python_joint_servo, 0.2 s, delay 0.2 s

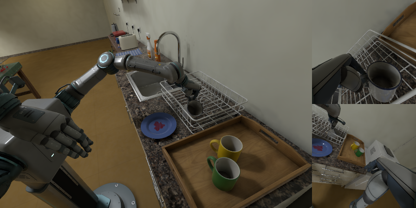R joints 156 59 83 123 74 117 -157, 354 -133 314, 0 1 -100, 100 4 0, 93, tips 15 -10 122, 21 103 119, 4 105 123, -13 105 119, -28 101 98. L joints 125 32 47 66 -67 -76 79, 709 298 126, -3 8 -100, -88 -48 -1, 0, tips 13 -42 120, 18 -50 119, 7 -32 71, -8 -29 64, -16 -31 56. Torso joints 764. Camera 633 -332 593, -15 78 -61, 99 11 -11
right.servo_j([2.719, 1.033, 1.444, 2.147, 1.284, 2.045, -2.736])
right.gripper.move(0.093)
right.move_thumb(0.015, -0.010, 0.122)
right.move_index(0.021, 0.103, 0.119)
right.move_middle(0.004, 0.105, 0.123)
right.move_ring(-0.013, 0.105, 0.119)
right.move_little(-0.028, 0.101, 0.098)
left.servo_j([2.178, 0.559, 0.825, 1.152, -1.176, -1.330, 1.377])
left.gripper.move(0.000)
left.move_thumb(0.013, -0.042, 0.120)
left.move_index(0.018, -0.050, 0.119)
left.move_middle(0.007, -0.032, 0.071)
left.move_ring(-0.008, -0.029, 0.064)
left.move_little(-0.016, -0.031, 0.056)
torso.move(0.764)

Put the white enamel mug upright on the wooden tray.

right.servo_j([2.719, 1.034, 1.443, 2.148, 1.283, 2.044, -2.736])
left.servo_j([2.274, 0.667, 0.894, 1.159, -1.075, -1.278, 1.323])
left.move_thumb(0.020, -0.071, 0.105)
left.move_index(0.023, -0.023, 0.104)
left.move_middle(0.007, -0.032, 0.070)
left.move_ring(-0.008, -0.029, 0.063)
left.move_little(-0.016, -0.031, 0.057)
